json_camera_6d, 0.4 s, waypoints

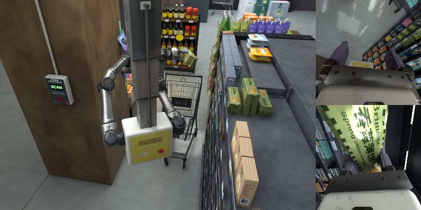R 195 -348 1600, 97 -1 22, 11 -84 -54, 50. L -236 -228 1862, 1 83 55, 96 -16 24, 94. Base. Camera 2203, -1 -83 -55
{"right": {"position": [0.195, -0.348, 1.600], "rotation": [-0.192, -0.547, 0.815, 0.114, -0.837, -0.535], "gripper": 0.050}, "left": {"position": [-0.236, -0.228, 1.862], "rotation": [-0.288, -0.530, 0.798, 0.958, -0.165, 0.236], "gripper": 0.094}, "base": [0.000, 0.000, 0.000]}

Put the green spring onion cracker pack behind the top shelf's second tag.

{"right": {"position": [0.196, -0.349, 1.599], "rotation": [-0.192, -0.555, 0.810, 0.113, -0.832, -0.543], "gripper": 0.047}, "left": {"position": [-0.236, -0.228, 1.862], "rotation": [-0.288, -0.530, 0.797, 0.958, -0.166, 0.236], "gripper": 0.094}, "base": [-0.113, 0.061, -0.102]}
